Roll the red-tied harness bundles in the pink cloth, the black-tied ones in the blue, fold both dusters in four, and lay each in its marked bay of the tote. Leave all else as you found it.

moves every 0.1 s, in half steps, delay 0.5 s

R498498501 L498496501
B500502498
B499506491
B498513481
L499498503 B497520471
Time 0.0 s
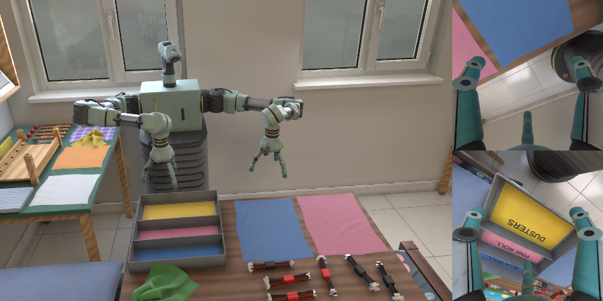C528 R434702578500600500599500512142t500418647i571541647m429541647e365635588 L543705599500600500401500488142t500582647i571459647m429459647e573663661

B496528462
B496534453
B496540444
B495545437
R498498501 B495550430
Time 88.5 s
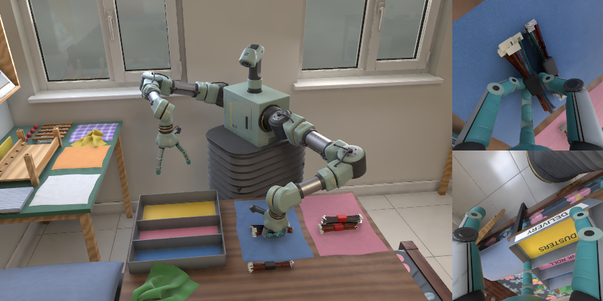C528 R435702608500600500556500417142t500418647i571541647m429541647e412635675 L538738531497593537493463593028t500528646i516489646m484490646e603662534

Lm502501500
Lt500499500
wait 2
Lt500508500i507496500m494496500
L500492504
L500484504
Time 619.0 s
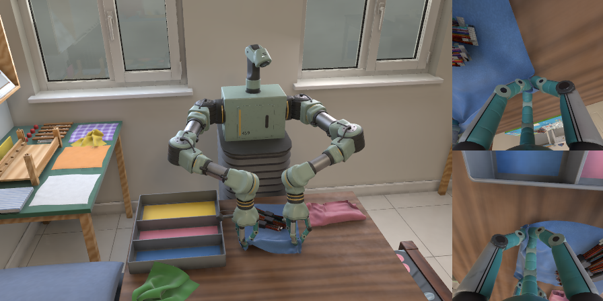C528 R512732514501599490537509592000t500494648i508504648m499509646e455662561 L559737521504596471599500512004t500515646i501501645m488493646e614659574

L499506498531500504500
L500504500525500503500
hold
hold
hold
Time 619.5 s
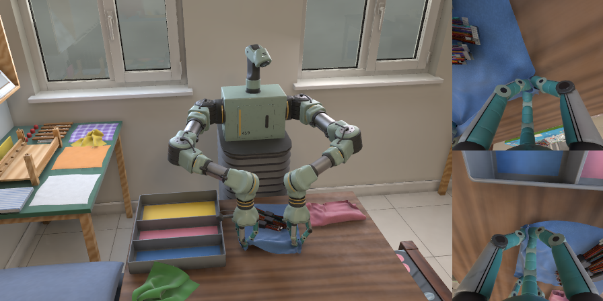C528 R512732514501599490537509592000t500494648i508504648m499509646e455662561 L559738520502599486599500512004t500515646i501501645m488493646e609661573

hold
L499498503
hold
Lt500491495i491505493m512507493
L500498500t500499498i504497498m502502497
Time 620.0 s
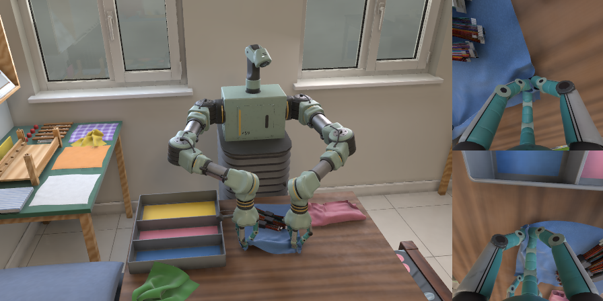C528 R512732514501599490537509592000t500494648i508504648m499509646e455662561 L559739520500600500599500512004t500515646i501501645m488493646e605662571

L501498497t500509500i518489501m492496500
L500498493t500513501i523486502m488494501
L501498490t500513501i521487503m487493502
L501496487t500506501i512493502
L501498487i505497501
L500498488
L500498488i501499500
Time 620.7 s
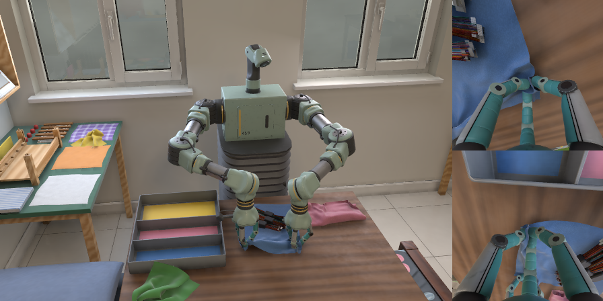C528 R512732514501599490537509592000t500494648i508504648m499509646e455662561 L559740520500600500599500512028t500524646i517491646m481489646e604662571

L500498488m501500500
L502498489
L502498492i500499500
L501498494
hold
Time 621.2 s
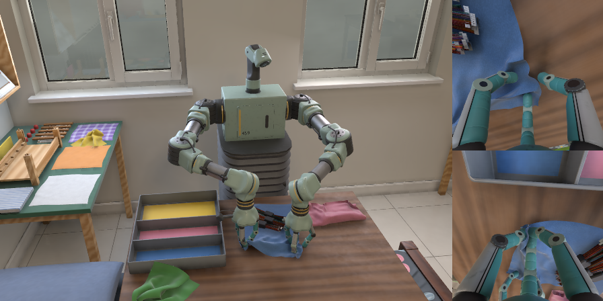C528 R512732514501599490537509592000t500494648i508504648m499509646e455662561 L559739517500600500599500512041t500528647i525486646m475486646e602663571

Li500499501
hold
hold
L499494503i499499500
L499488503
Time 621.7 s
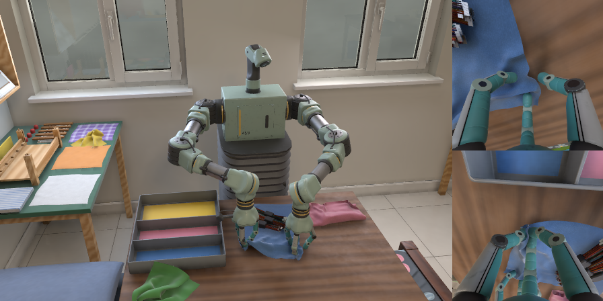C528 R512732514501599490537509592000t500494648i508504648m499509646e455662561 L559739515500600500599500512040t500528647i525486646m476486646e600663570

L500478504
L502468506500502500500i500501500
L503458512500510500500
L503452519500524500500
L506448532500536500500
L512444545500544500500
L518440562500548500500
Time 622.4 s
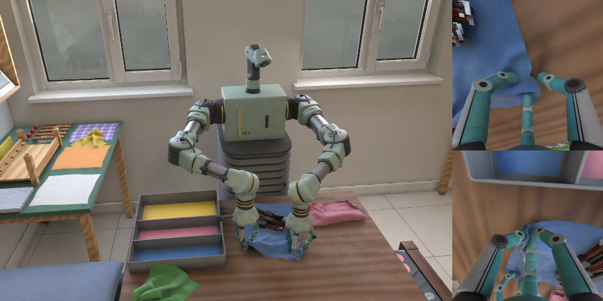C528 R512733514501599490537509592000t500494648i508504648m499509646e455662561 L559737515500600500599500512040t500528647i524485647m476486646e601661570

L523438573500548500500
L520442572500542500500
L518452562501534502500
L511468543
hold
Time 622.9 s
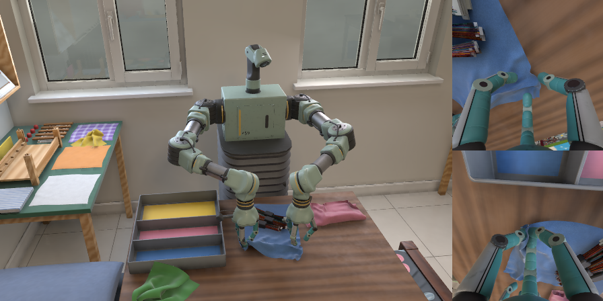C528 R512732514501599490537509592000t500494648i508504648m499509646e455662561 L560729520500600500600500493040t500528647i524486647m476486646e607654572

L502492511502504499500
hold
hold
hold
R503502501503496501500
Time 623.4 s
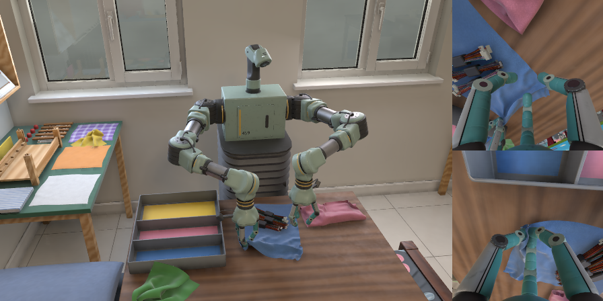C528 R512732514501599490537509592000t500494648i508504648m499509646e455662561 L564720531500600500595500469040t500528647i524486647m476486646e617647577

R505506497506490501500
R510514494508482502500
R513518491511476502500
R511520491511478502500
R510520494508482502500
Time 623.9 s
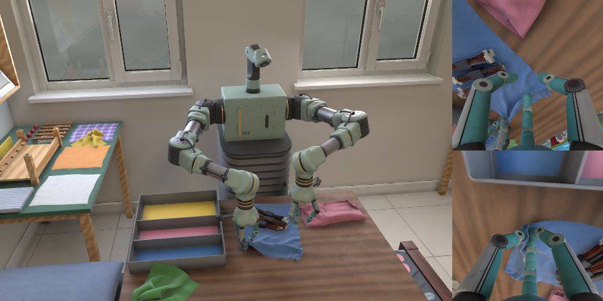C528 R512732514501599490537509593000t500494648i508504648m499509646e455662561 L564719532500600500595500469040t500528647i524486647m476486646e617646576

R505518497508490502500
R503518498
R500514500
R500512500503500501500
hold
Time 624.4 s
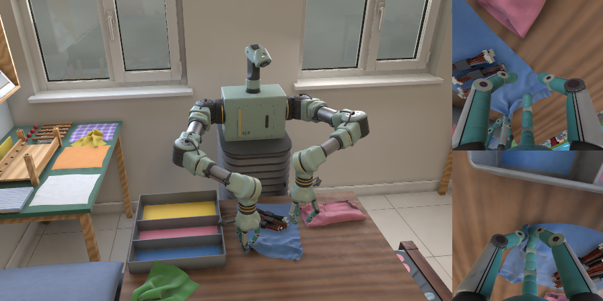C528 R514736513500600497525503597000t500494648i508504648m499509646e461664560 L564719532500600500595500469040t500528647i524486647m476486646e616646576

R499502503
hold
hold
R498502501t500523484i473485477m523482478
Rt500504494i490495490m505493492
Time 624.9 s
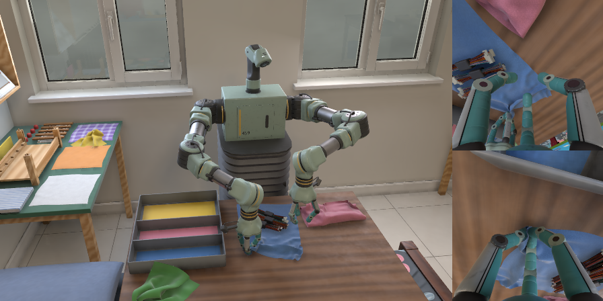C528 R515739512500600500522500597000t500494648i508504648m499509646e464666560 L564719532500600500595500469040t500528647i524486647m476486646e617646576

R498502497t500481499i512508498m483506499
R497500495t500477500i520512500m478509501
R497498492t500475500i523515501m472512502
R497498492t500477500i514509501m481505502
R497498492t500482500i505503500m490501501
R498498494t500495501
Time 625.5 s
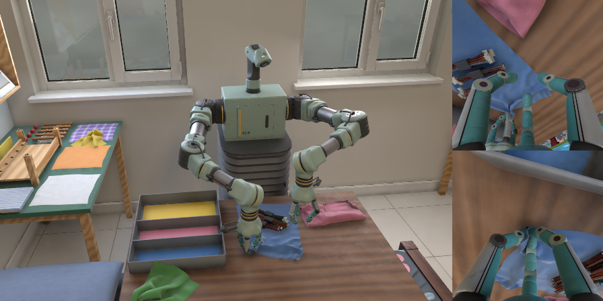C528 R515740512500600500522500597008t500487645i511506645m494509644e465666560 L564720532500600500595500469040t500528647i524486647m476486646e616647576

R498498494i498498500m501497500
R498498494t500513498i486492495m513490495
R497498492t500522493i475486488m524484488
R497496492t500523492i474485486m526484486
R498496494t500513496i487492494m514492494
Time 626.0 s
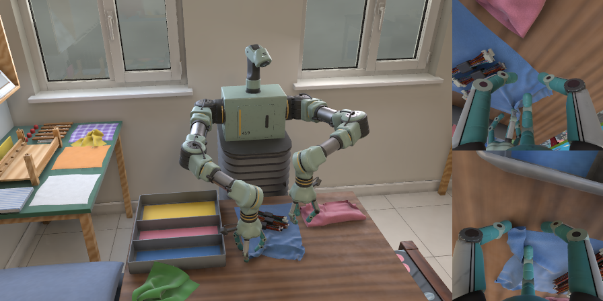C528 R514739510500600500522500597054t500460646i529517646m472518646e466666560 L564719532500600500595500469040t500528647i524486647m476486646e616647576

R498496494t500501502i500500504m500500504
R498496494t500495504i504504506m496504506
Rt500496504i504504506m496504506
Rt500500503i502501504m499502504
Rt500508499i493496498m507496498
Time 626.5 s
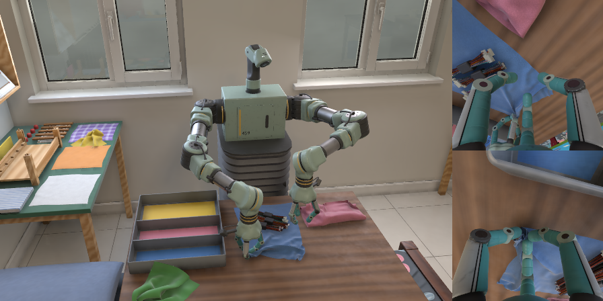C528 R514740508500600500522500597003t500484639i506502636m494502636e467666559 L564719532500600500595500469040t500528647i524486647m476486646e617647576

Rt500518493i481489489m519489489
Rt500515493i483490490m516490490
Rt500505498i493496497m507496497
Rt500502499i496499499m504498498
R498496501t500499500i499501500m501500500 L501498502500502500500
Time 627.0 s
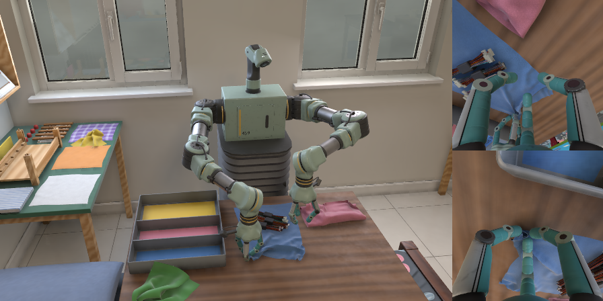C528 R514739507500600500522500597005t500485644i507504642m494504642e468666559 L564719532500600500595500469040t500528647i524486647m476486646e617646576

R498490501t500486503i514509504m486509504 L504498500500504500500
R499482503t500473503i529518504m474516504 L508496495500508500500
R499472506t500472502i532519503m469519503 L513496491498512501500
R499464510t500477501i525515501m474515501 L517494489498516501500
R499456513t500488500 L517496489500516500500
R501448528497500499500 L516496488500514500500
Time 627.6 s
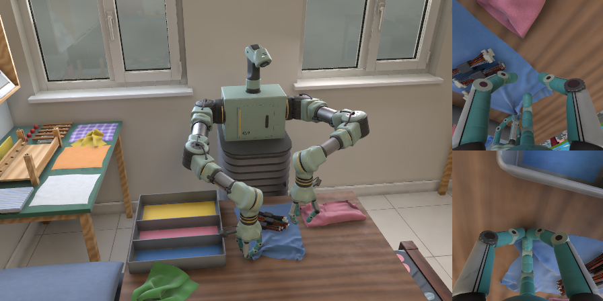C528 R514739507500600500523500597006t500484644i508504643m493504644e468666559 L564719532500600500595500468040t500528647i524486647m476486646e617647576

R505440549 L513496487500512500500
R510434575496500500500 L512494485500512500500
R513430598496500500500 L510494486500510500500
R514436615496500500500 L510494486499510498500
R517444622496500498500 L510496486499510498500
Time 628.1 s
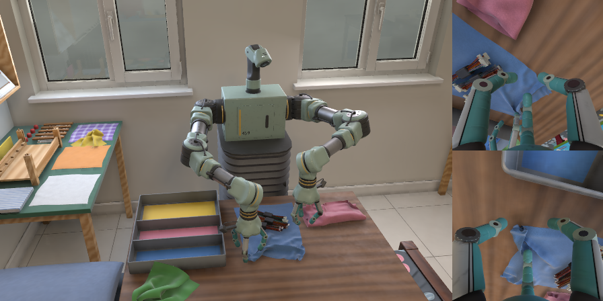C528 R514733508500600500523500597078t500452647i541524647m460523647e466662559 L567719529500600500591500460040t500528647i524486647m476486646e617646577

R517460622496498498500 L507496486500510500500
R517476620494498499500 L505498485500510500500
R515488616493496500500 L503498486500512500500
R516496613490496499500 L501498487500512500500
R516500613490494499500 L502498489500512500500
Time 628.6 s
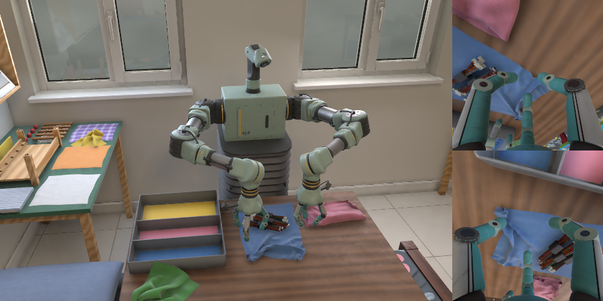C528 R516721525500600496522504597079t500452647i541524647m459524647e455653561 L569719526500600500588500453040t500528647i524486647m476486646e617646577

R516502613490494499500 L502498489498510501500
R515504605492494498500 L501498490498510501500
R512504590493496500500 L502498492498508501500
R509504566 L501496494500506500500
hold
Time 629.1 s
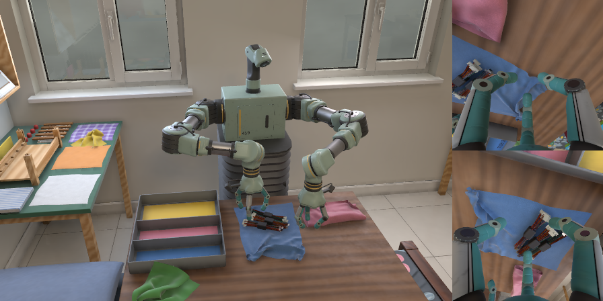C528 R520718550501599489520510597079t500452647i541524647m459524647e450651563 L570719523500600500584500446040t500528647i524486647m476486646e615646576

hold
R500498507
hold
hold
Rt500510500
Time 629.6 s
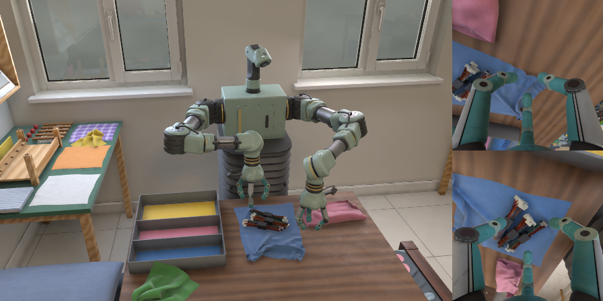C528 R522719563501599485518514597079t500452647i541524647m459524647e452652562 L570719521500600500582500442040t500528647i524486647m476486646e614647575

Rt500512503
Rt500515501
Rt500523494
Rt500527490
Rt500525489
Rt500519491 L499498503
Rt500517491
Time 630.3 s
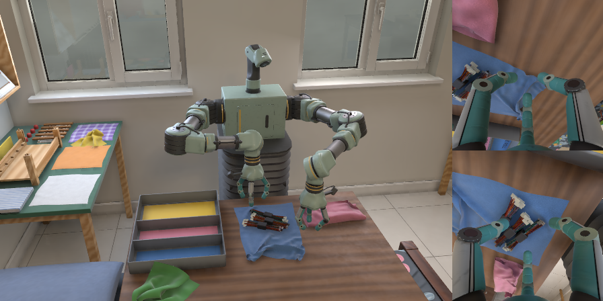C528 R522719564501599486518514597072t500463649i541524647m459524647e452652562 L570719521500600500581500442040t500528647i524486647m476486646e614647575

Rt500515491
Rt500514491
Rt500513491
Rt500512491
Rt500513486
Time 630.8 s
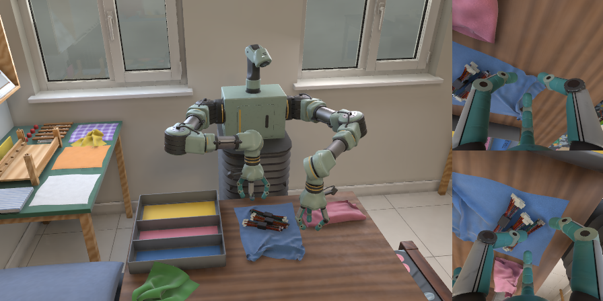C528 R522719564501599486518514597050t500496636i541524647m459524647e452652562 L570719521500600500582500442040t500528647i524486647m476486646e614647575

hold
R496500493500498496500t500505493
R489506479501494490500t500501496
R480514458501488480500t500500497
R472522437503480472500t500500497
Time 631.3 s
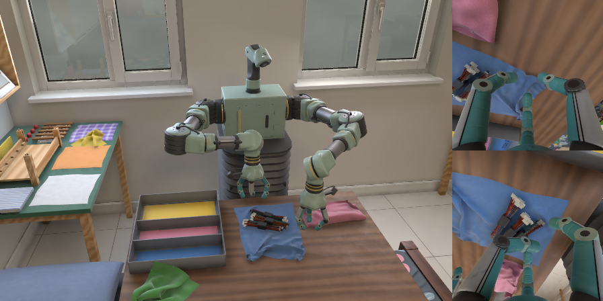C528 R522719564501599486518514597059t500517622i541524647m459524647e452652562 L570719521500600500582500442040t500528647i524486647m476486646e614647575

R469528430503476465500t500500496
R469532432503472460500t500500496
R477534449502476463500
R486536466502482473500
R495538482499490484500
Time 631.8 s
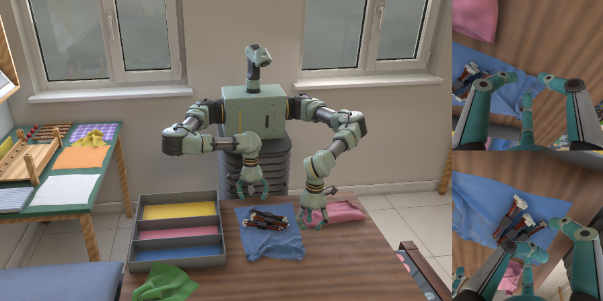C528 R520721559510599487514512598064t500524610i541524647m459524647e445656564 L570719521500600500581500442040t500528647i524486647m476486646e614647575

R502538492
R505536497t500501501
R506530498t500501502
R509520499
R511510498t500500502
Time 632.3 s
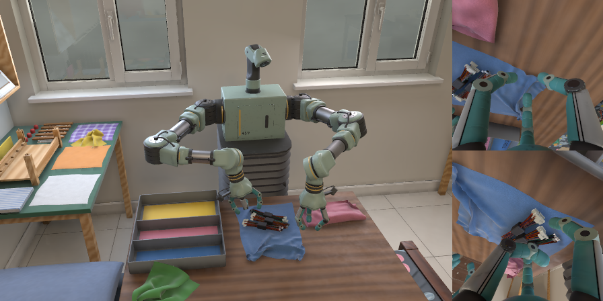C528 R516727549531595492502508600064t500524606i541524647m459524647e430667571 L570719521500600500582500442040t500528647i524486647m476486646e614647575

R515504498t500500502
R520500494t500500503
R526498493
R530496491
R532496491
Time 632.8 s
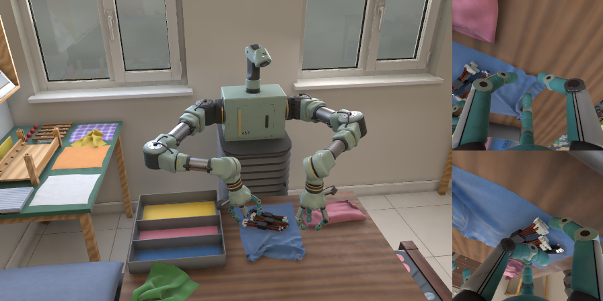C528 R517734548533594492501508600064t500525608i541524647m459524647e431672571 L570719521500600500582500442040t500528647i524486647m476486646e614647575

R534496490t500500499
R532498491t500500498
R532498491t500500499
R528498492
R525498494
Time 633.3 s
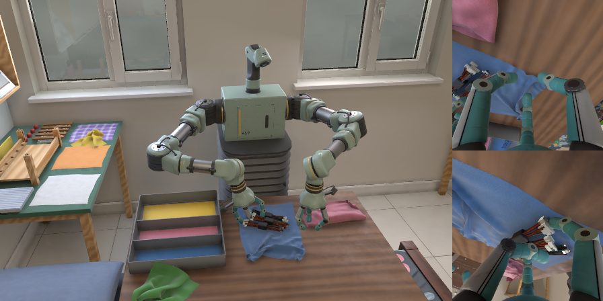C528 R522734546533594492501508600065t500525611i542524647m459524647e435672569 L570719521500600500582500442040t500528647i524486647m476486646e614647575

R518496495t500500497
R512494500
R504482502
R496466505
R493452507
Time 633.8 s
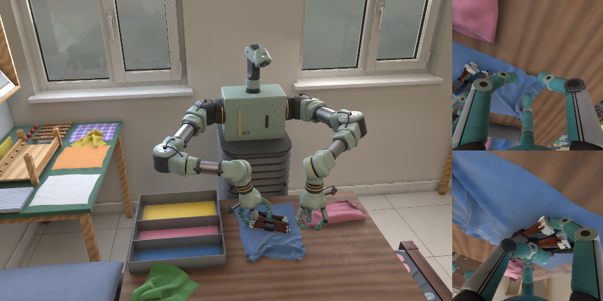C528 R528734544533594492501508600065t500525610i542524647m459524647e441672566 L570719521500600500582500442040t500528647i524486647m476486646e614647575

R490448511
R496456519499498506500t500500501
R504470533493496519500t500500502
R520484554489492531500t500500502
R534492576484490541500t500500502
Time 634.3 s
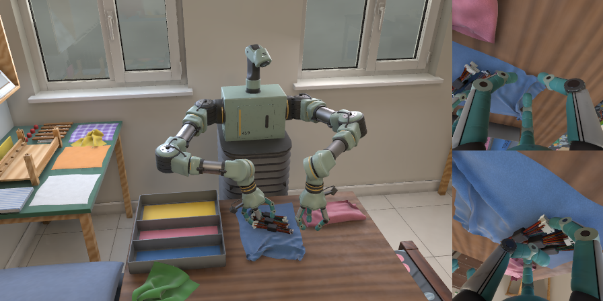C528 R529732544533594492501508600065t500525607i542524647m459524647e441670566 L570719521500600500582500442040t500528647i524486647m476486646e614647575

R540496588482490542500t500500502
R536498593482490542500t500500502
R527504590486492533500
R518510584
R509518570t500500499
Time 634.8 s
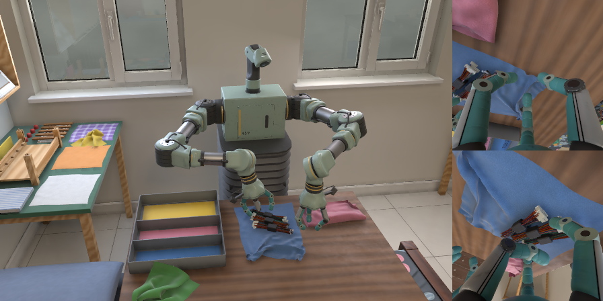C528 R530725551522597489496513599065t500526609i542524647m459524647e448662563 L570719521500600500582500442040t500528647i524486647m476486646e614647575

R505524552t500500498
R500528533t500500499
R499530517
R499530510t500500501
R500532504t500500501
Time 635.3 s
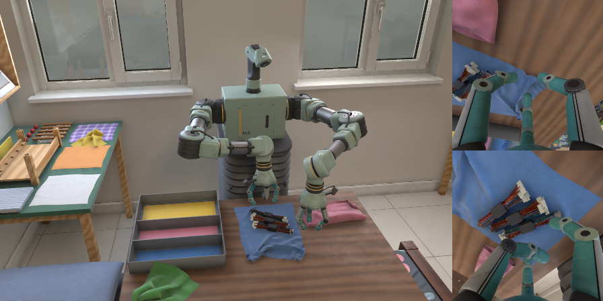C528 R535726566503598480488520597065t500526611i542524647m459524647e468655559 L570719521500600500582500442040t500528647i524486647m476486646e614647575

R499530503e504520500
R499526503
R498518501t500500499
Rt500500498
hold
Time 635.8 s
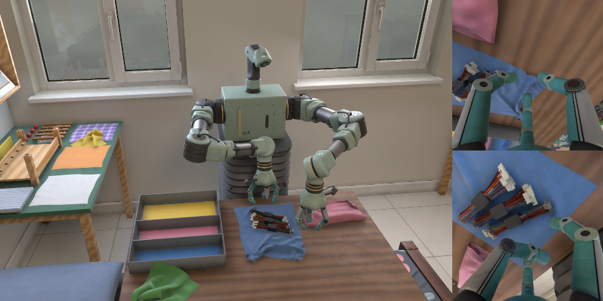C528 R535733571502598480488520597065t500526610i542524647m459524647e470660559 L570719521500600500582500442040t500528647i524486647m476486646e614647575

hold
Rt500500501
Rt500500502
L498498501t500504500i503498500m496498500
R501498497 L496498498499506498500t500512500i511494500m489494500
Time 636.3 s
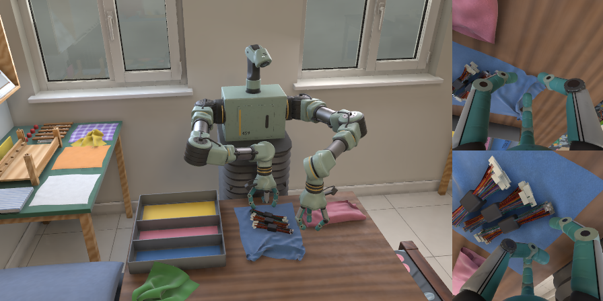C528 R535737571502598480488520597065t500526609i542524647m459524647e470662559 L570719521500600500581500442040t500528647i524486647m476486646e614647575

R500498493 L492498491496512498500t500517500i515491500m485492500
R502498485 L488498484496520498500i512493500
R501498480t500500499 L483496478495528496500
R502496477t500500498 L480498472495532496500
R503496475 L479498471492534495500
R502496473 L479500471492536495500
R503498472t500500501 L477500472492536495500
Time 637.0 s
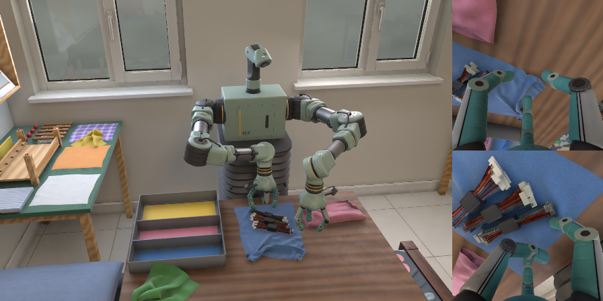C528 R535737570502598480488520597065t500526611i542524647m459524647e470662559 L569719520501600499579499438069t500543647i537479647m464479646e612647575

R504498473t500500502 L478500474492536495500
R504498473 L477500475492536495500
R503498475 L478500476492536495500
R503498475 L476500477492536495500
R504498473 L475502480492536495500
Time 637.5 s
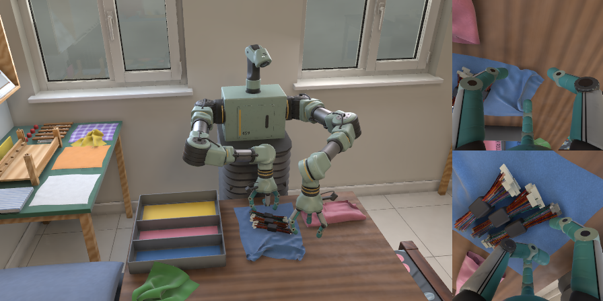C528 R536737565502598481488520597065t500526609i542525647m459524647e469662559 L566719514503600495563494422074t500545647i539478647m461478646e606647573

R504498473t500500499 L475502483492536495500
R504498473t500500498 L474502486493534497500
R504498473t500500499 L474502486493534497500
R504498473 L475504487494530499500
R505496471t500500501 L474506488494528499500
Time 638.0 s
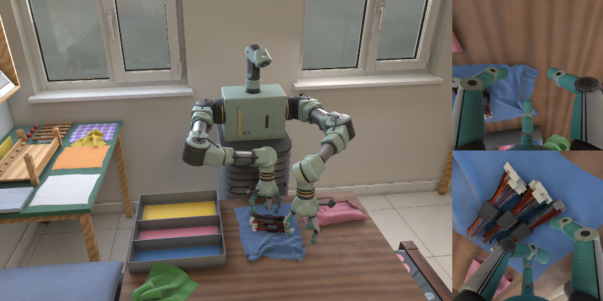C528 R537737560502598481488520597065t500526611i542525647m459524647e469662559 L562720508504599490542489410074t500545647i539478647m461478646e600648571

R506496472t500500502 L474508488494524499500
R504496473 L474508488494524499500
R505498475 L472510490496524500500
R504498476 L472512490496524500500
R504498476t500500499 L471514492496524500500
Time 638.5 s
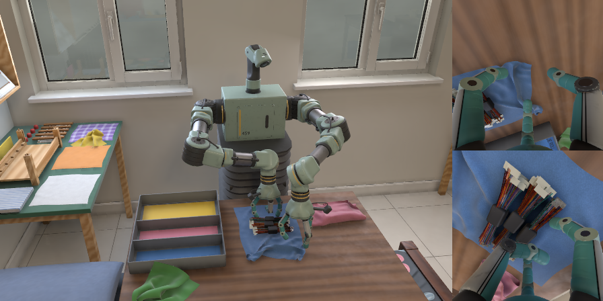C528 R538737554502598481488520597065t500526610i542525647m459524647e469662559 L557721505503599485521485403074t500545647i539478647m461478646e596650570

R502498477t500500498 L471516492496524500500
R503498479 L470516493496524500500
R503498482t500499500 L472516494496524500500
R503498482 L471518495494524499500
R502496485t500500501 L472518497496524498500
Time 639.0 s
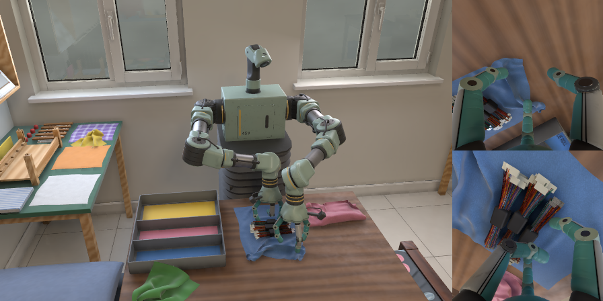C528 R539737549503598481488520597065t500526611i542525647m459524647e469662559 L551723502500598482505482402074t500545647i539478647m461478646e592652569

R501496487t500500501 L475516497497520499500
R501496490 L480512499497516499500
Rt500500499
Rt500500498
hold
